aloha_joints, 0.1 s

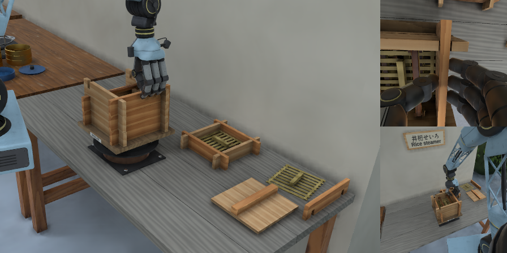R joints -17 16 -1 120 -9 44 97, 577 120 281, 3 -10 -99, 26 -96 11, 9, tips 0 -18 176, 30 14 178, 0 14 178, -30 14 178. Torso joints 473. Base. Camera 79 -1117 847, 42 78 -46, 89 -44 6
[-0.291, 0.284, -0.009, 2.099, -0.150, 0.765, 1.701, 0.06, 0.000, -0.018, 0.176, 0.030, 0.014, 0.178, 0.000, 0.014, 0.178, -0.030, 0.014, 0.178, 0.473, 0.000, 0.000, 0.000]

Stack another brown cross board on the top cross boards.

[-0.292, 0.287, -0.009, 2.101, -0.150, 0.759, 1.702, 0.06, 0.000, -0.019, 0.176, 0.030, 0.014, 0.178, 0.000, 0.014, 0.178, -0.030, 0.014, 0.178, 0.473, 0.000, 0.000, 0.000]
